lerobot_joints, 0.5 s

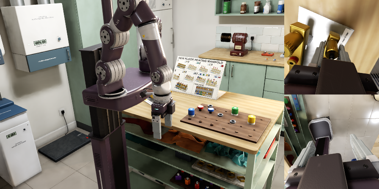R joints 13 18 13 131 0 18 -13, 329 -248 269, 0 0 -100, 0 -100 0, 94. L joints 109 33 54 83 -1 10 -130, -50 504 97, 0 1 -100, -37 -93 0, 37. Torso joints 906. Base. Camera 693 -1024 759, -46 81 -37, 88 48 -6
{"right_j1.pos": 12.6, "right_j2.pos": 17.8, "right_j3.pos": 13.2, "right_j4.pos": 131.1, "right_j5.pos": 0.0, "right_j6.pos": 17.9, "right_j7.pos": -12.7, "right_grip.pos": 100, "left_j1.pos": 109.2, "left_j2.pos": 32.6, "left_j3.pos": 53.5, "left_j4.pos": 83.0, "left_j5.pos": -0.6, "left_j6.pos": 10.4, "left_j7.pos": -130.3, "left_grip.pos": 39, "t1.pos": 906.4, "forward.pos": 0.0, "left.pos": 0.0, "turn_left.pos": 0.0}

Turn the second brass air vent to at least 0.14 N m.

{"right_j1.pos": 12.6, "right_j2.pos": 17.8, "right_j3.pos": 13.2, "right_j4.pos": 131.1, "right_j5.pos": 0.0, "right_j6.pos": 17.9, "right_j7.pos": -12.6, "right_grip.pos": 100, "left_j1.pos": 109.3, "left_j2.pos": 32.9, "left_j3.pos": 53.1, "left_j4.pos": 83.3, "left_j5.pos": -0.4, "left_j6.pos": 10.3, "left_j7.pos": -68.0, "left_grip.pos": 39, "t1.pos": 906.4, "forward.pos": -0.1, "left.pos": 0.0, "turn_left.pos": 0.0}
